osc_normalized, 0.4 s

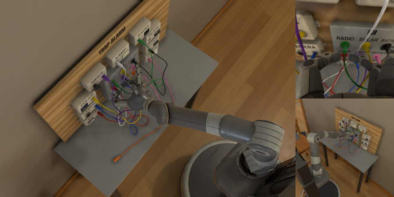R 714 236 211, 91 11 -39, 11 -99 0, 21, tips 0 -23 158, 30 124 157, 0 21 160, -30 125 157. Base. Camera 234 574 1490, 26 -28 -92, -70 -71 3

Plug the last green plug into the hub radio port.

[-0.001, -0.008, 0.000, 0.000, 0.000, 0.000, 0.84, 0.000, 0.026, -0.002, 0.000, 0.000, 0.000, 0.000, -0.036, 0.002, 0.000, 0.000, 0.000, 0.000, 0.000, 0.000]
